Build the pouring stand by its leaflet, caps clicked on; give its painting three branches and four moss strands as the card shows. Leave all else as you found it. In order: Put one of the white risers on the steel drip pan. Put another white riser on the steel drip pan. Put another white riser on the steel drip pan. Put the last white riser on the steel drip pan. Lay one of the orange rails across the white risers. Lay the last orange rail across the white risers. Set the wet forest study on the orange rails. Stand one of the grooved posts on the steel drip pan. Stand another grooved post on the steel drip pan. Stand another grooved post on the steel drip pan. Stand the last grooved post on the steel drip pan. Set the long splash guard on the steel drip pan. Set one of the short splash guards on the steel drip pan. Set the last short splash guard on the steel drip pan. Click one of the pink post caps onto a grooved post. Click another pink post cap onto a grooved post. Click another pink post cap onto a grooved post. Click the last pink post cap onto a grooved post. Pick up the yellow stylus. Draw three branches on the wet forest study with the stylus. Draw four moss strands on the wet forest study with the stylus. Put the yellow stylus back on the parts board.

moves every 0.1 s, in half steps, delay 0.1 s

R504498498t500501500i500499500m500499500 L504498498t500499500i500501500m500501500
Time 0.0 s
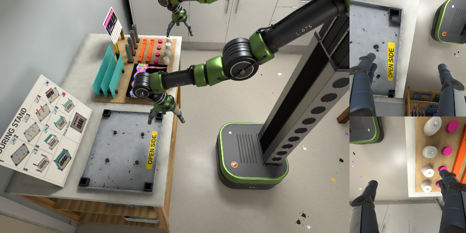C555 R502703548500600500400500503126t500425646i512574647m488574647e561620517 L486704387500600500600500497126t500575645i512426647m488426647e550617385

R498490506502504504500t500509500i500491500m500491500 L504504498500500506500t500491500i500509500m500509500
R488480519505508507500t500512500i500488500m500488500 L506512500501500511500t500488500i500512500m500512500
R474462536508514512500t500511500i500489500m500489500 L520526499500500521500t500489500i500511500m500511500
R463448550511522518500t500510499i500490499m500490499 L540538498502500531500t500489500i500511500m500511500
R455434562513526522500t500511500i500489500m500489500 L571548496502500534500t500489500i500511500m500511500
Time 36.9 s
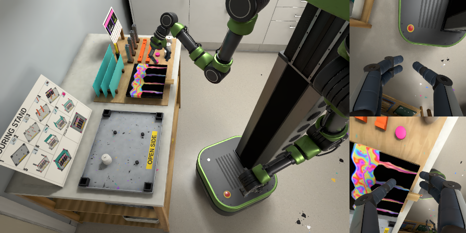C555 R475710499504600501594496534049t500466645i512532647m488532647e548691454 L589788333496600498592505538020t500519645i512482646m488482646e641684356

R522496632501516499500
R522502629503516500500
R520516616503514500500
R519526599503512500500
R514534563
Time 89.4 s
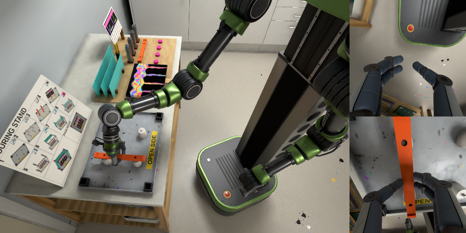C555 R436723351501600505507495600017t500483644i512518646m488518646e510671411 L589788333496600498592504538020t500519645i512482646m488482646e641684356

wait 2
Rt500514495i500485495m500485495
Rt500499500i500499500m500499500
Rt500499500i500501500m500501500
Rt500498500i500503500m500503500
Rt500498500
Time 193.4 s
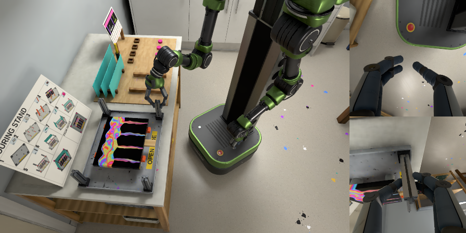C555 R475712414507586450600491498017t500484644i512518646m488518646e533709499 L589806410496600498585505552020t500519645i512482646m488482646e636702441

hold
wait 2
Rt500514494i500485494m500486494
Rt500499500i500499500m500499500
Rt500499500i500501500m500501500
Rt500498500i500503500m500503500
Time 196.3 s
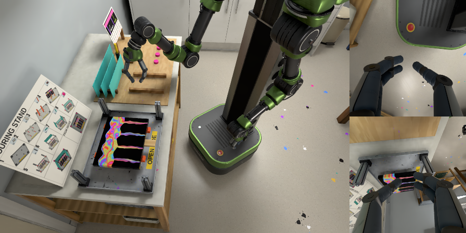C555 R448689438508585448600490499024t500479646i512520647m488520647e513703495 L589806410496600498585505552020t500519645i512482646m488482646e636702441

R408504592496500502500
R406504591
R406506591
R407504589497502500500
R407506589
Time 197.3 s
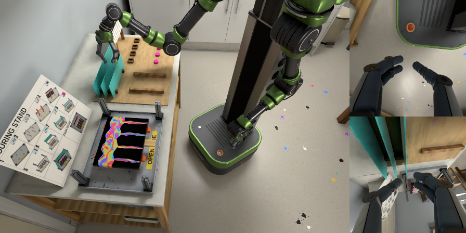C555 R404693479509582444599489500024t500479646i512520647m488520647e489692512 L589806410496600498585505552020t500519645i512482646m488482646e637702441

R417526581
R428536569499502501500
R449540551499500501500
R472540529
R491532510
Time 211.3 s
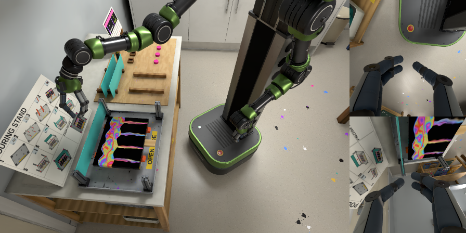C555 R401671373511581442599487501014t500484645i512515647m488515646e479636460 L589783410496600498585504552020t500519645i512482646m488482646e637680442

R501446501e499444499 L500448500e499450499
R501448501e499446499 L500450500e499450499
R503458503e500448500 L501458501e496452496
R503470503e500458500 L501472501e494462495
hold
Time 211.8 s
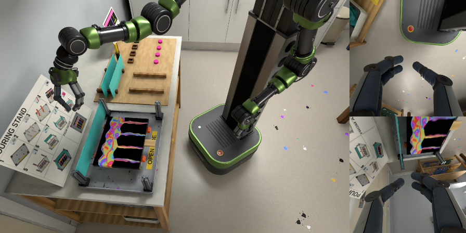C555 R401659373511581442599487501014t500484645i512515647m488515646e479623460 L589772410496600498585505552020t500519645i512482646m488482646e637667441

hold
hold
hold
hold
B501501500
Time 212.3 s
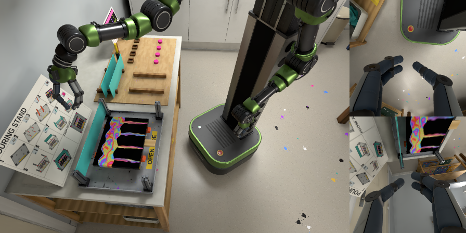C555 R401658373511581442599487501014t500484645i512515647m488515646e479622460 L589771410496600498585505552020t500519645i512482646m488482646e637667441

B505506500
B511515500
B517524500
B523532500
B528538500
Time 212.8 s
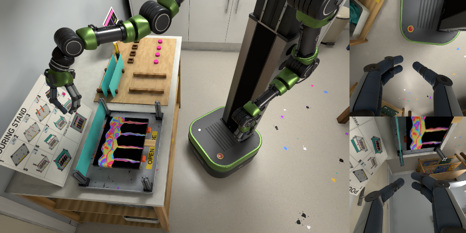C555 R400658363511581442599487501014t500484645i512515647m488515646e478621448 L588771399496600497585505552020t500519645i512482646m488482646e635667430

B533544500
B537549501
L501498501 B539553501
B540555500
B541555500
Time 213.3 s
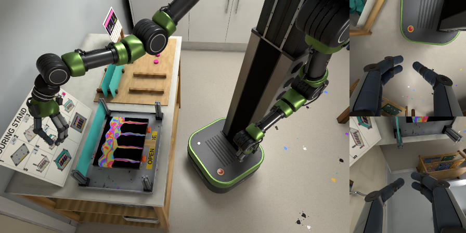C555 R398658333511581442599487501014t500484645i512515647m488515646e476622423 L585771370496600498585504552020t500519645i512482646m488482646e633667404

B540554500
B538552500
B536549500
B533544500
B528537500
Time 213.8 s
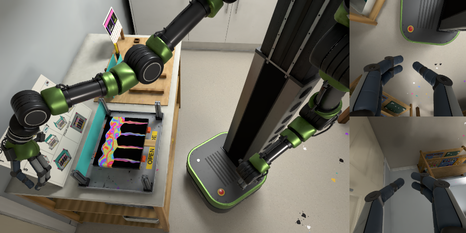C555 R395658297511581443599487501014t500484645i512515647m488515646e473622388 L582771335496600498585504552020t500519645i512482646m488482646e631666370

B522530501
B516522501
B510514500
hold
hold
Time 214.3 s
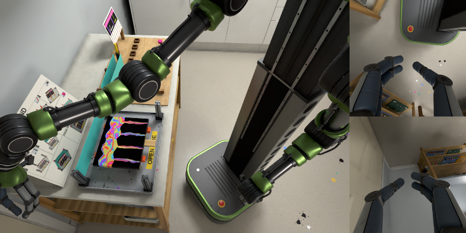C555 R394658282511581443599487501014t500484645i512515647m488515646e472623370 L581771319496600498585504552020t500519645i512482646m488482646e629666351

R500496508499502499500 B500500500
R490494515498512493500
R474492523498522485500
R457488539496538475500
R445482558491550468500
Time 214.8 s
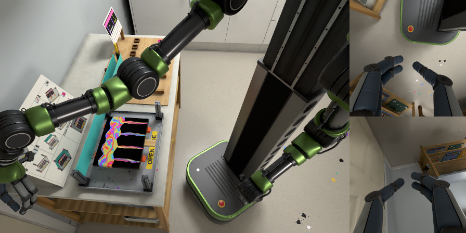C555 R391657285510580441598482493014t500484645i512515647m488515646e470621370 L581771320496600498585505552020t500519645i512482646m488482646e629667351

R438478573485560465500
R433478582481566464500
R431478583478568464500
R431478583475570465500
R436480585473570470500
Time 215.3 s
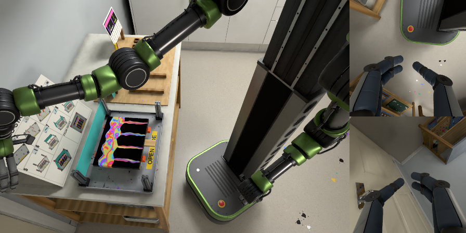C555 R375653302498568427573451452014t500484645i512515647m488515646e462617378 L581771320496600498585505552020t500519645i512482646m488482646e629666351

R436482587471570472500
R439484590470570476500
R440482591470570479500
R443484594469572483500
R445486595469572483500
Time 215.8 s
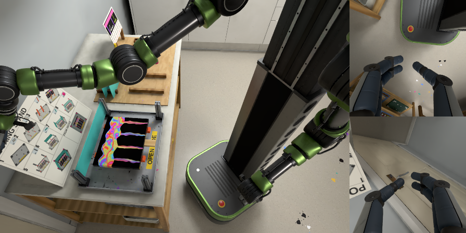C555 R361649319471555422535430438014t500484645i512515647m488515646e460622386 L581771320496600498585505552020t500519645i512482646m488482646e629667351

R448488598469570486500
R449488599469570486500
R455492602470570489500
R455492605470568489500
R461496607471566488500
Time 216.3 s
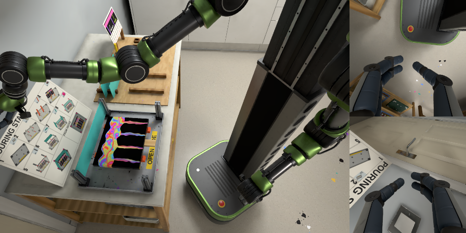C555 R348647341437543436495415448014t500484645i512515647m488515646e461630395 L581771320496600498585504552020t500519645i512482646m488482646e629667351

R463494611469564486500
R470500612469562486500
R473500615468562488500
R477504616467562489500
R483506616467562492500
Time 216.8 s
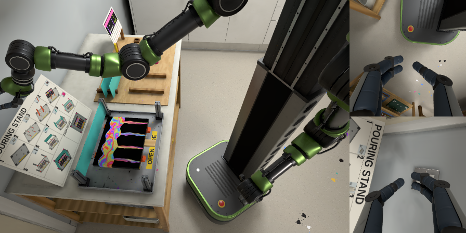C555 R340647366416539462467408479014t500484645i512515647m488515646e461634403 L581771320496600498585505552020t500519645i512482646m488482646e629667351

R489508618468564493500
R494508618468564493500
R500510618471566493500
R504514619471568493500
R510516618473570495500
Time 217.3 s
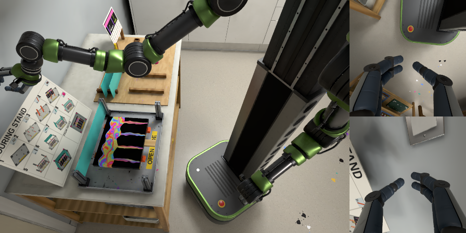C555 R337649393408539497461410519014t500484645i512515647m488515646e463638411 L581771320496600498585505552020t500519645i512482646m488482646e629667351

R517518619473572495500
R527520617471572493500
R532522617470572492500
R540524618468572491500
R545528618465572491500
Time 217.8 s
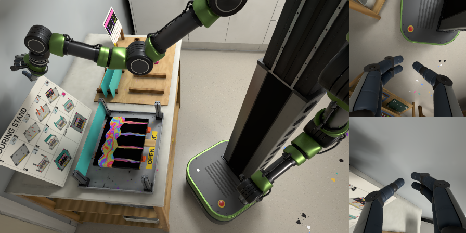C555 R342655423422549539480422559014t500484645i512515647m488515646e464641418 L581771320496600498585505552020t500519645i512482646m488482646e629667351

R551528615463572491500
R555530610463572494500
R560528604463574494500
R564530600464576495500
R566528594464580495500
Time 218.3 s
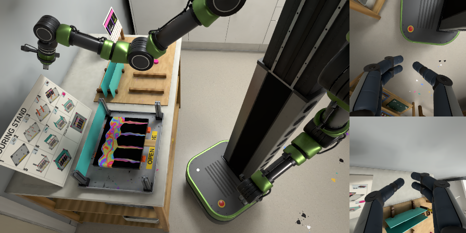C555 R354662448453567558516442580014t500484645i512515647m488515646e465642426 L581771320496600498585505552020t500519645i512482646m488482646e629667351

R569528588464582498500
R571526582464584498500
R574528576464584498500
R578526572462586498500
R582526565462586498500
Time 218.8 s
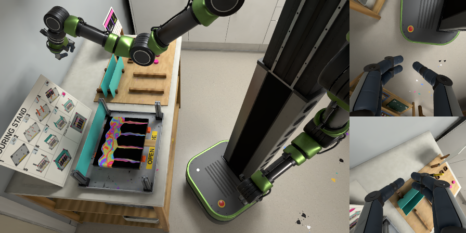C555 R369669464488582556559461570014t500484645i512515647m488515646e467643433 L581771320496600498585505552020t500519645i512482646m488482646e629667351

R583524557459586501500
R585526552458586502500
R586532547456586504500
R588544543456584507500
R582568538461578511500
